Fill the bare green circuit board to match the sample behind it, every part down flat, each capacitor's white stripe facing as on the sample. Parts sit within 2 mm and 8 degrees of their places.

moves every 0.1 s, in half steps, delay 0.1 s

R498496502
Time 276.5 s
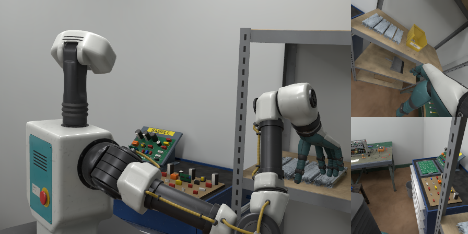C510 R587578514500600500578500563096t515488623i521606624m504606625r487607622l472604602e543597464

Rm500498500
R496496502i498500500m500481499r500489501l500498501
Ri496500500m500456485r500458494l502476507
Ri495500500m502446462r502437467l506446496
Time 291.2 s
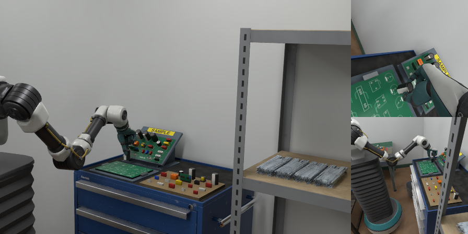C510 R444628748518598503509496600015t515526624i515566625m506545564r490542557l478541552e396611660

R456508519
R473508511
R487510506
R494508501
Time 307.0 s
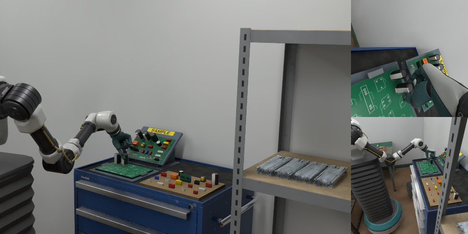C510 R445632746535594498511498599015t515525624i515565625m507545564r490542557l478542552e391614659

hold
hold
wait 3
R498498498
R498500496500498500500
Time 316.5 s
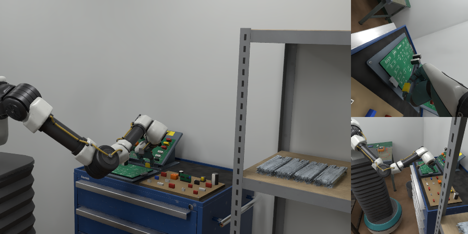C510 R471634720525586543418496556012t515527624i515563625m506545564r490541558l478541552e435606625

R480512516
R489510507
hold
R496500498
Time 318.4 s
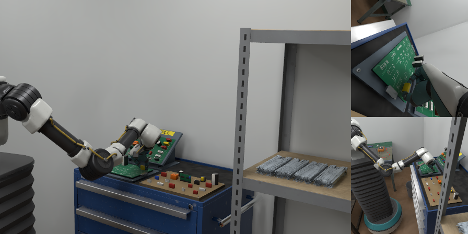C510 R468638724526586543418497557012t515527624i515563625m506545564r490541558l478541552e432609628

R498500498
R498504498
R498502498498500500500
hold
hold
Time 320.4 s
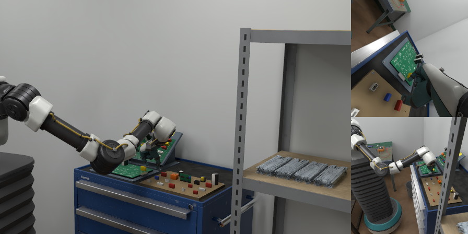C510 R483631700518593531417497556025t515519624i515574625m506544574r490540566l478540558e446595613

R552498412487500510500l500500501
R551500416487500510500
R547502420487500508500l500499501
R540504431487500508500
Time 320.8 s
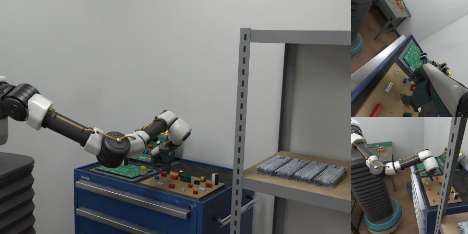C510 R493631684512596524418496557025t515519624i515574625m506544574r490540566l478540559e450588608

R534506442489500507500
R521510457
R513512472496500502500
R504512483496500500500
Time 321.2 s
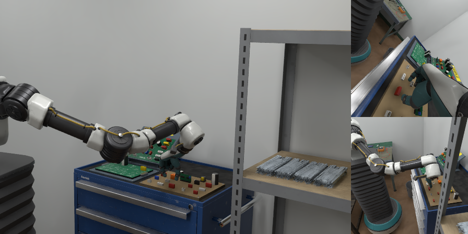C510 R500634672507598517418496557025t515519624i515574625m506544574r490540566l478539560e451585610

R499506494
R496502498
hold
hold
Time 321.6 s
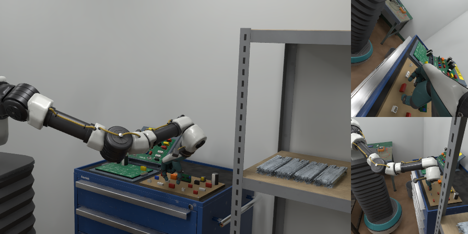C510 R500636671507598516418496557025t515519624i515574625m506544574r490540566l478539560e451586612

hold
R496508498t500505500i500496500
R496520498
R496516498t500505500
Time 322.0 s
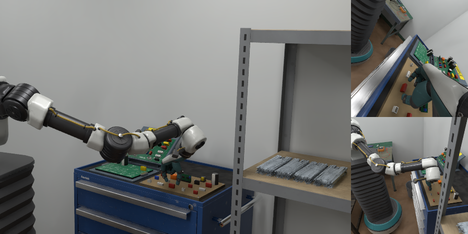C510 R500638671507598516418496557020t515523624i515572625m506544574r490540566l478539560e451586612

R496504500t500504500i500496500
R496498498t500504500
Rt500504500i500497500
Rt500504500i500496500
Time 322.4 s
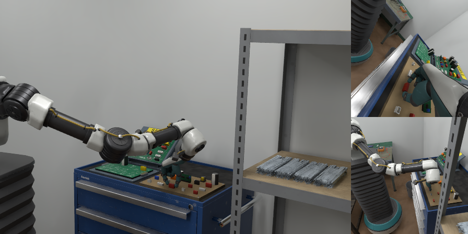C510 R500639671507598516418496557014t515527624i515568625m506544574r490540566l478539560e450587613

Rt500504500
Rt500499500i500501500
R496494498t500504499i500497499m500500499r500500499l501500499
R496488498t500507498i500494498m500500497r500500497l501500497
R494480501
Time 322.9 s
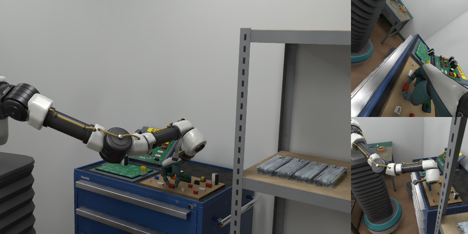C510 R500639671507598516418496557011t515529624i515567625m506544573r490540565l479539558e451587613

R487472510i501494499m500500497r500500497l501500497
R478468523m500500497r500500497
R464470540m500500497l501501498
R452476558m500500497r500500497l500501498
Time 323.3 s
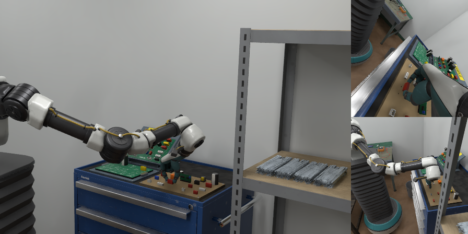C510 R497633676507598516418497557010t515530624i516567625m506544569r490540561l479539555e451587612

R442484573
R435488584m500500497r500501498l500501498
R430492590
R430494590
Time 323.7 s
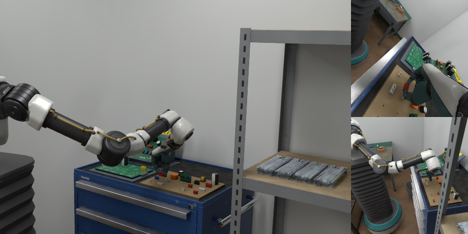C510 R484631693507598516418497557011t515530624i516567625m506544565r490540559l479541553e446593619

R430496590m500501499r500501499
R435500584
R440504573
R449506562r499501499
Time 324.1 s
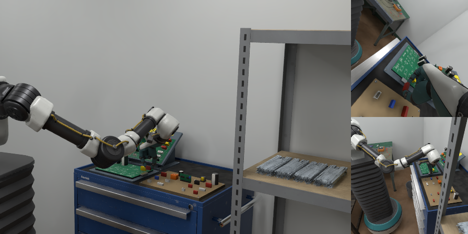C510 R473632709507598516418497557011t515530624i516567625m506545564r490541558l479541552e438599634

R459506549
R470508536
R482510520
R491510509
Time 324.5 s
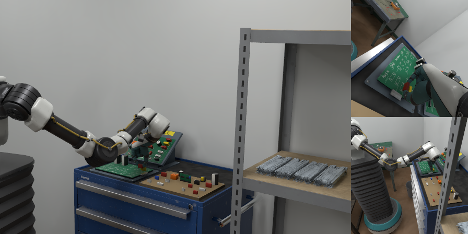C510 R465635719507598516418497557011t515530624i516567625m506545564r490542558l479541552e433601641

R494506503
R496502498
hold
hold
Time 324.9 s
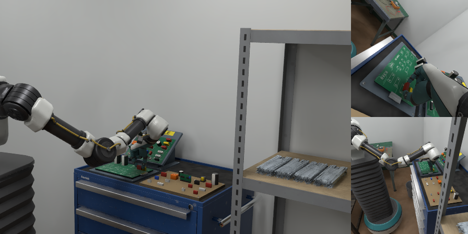C510 R465636719507598516418497557011t515530624i516567625m506545564r490542558l479541552e432601641

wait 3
R500496498502500502500
R504498496502500504500
R502500496
R498502498
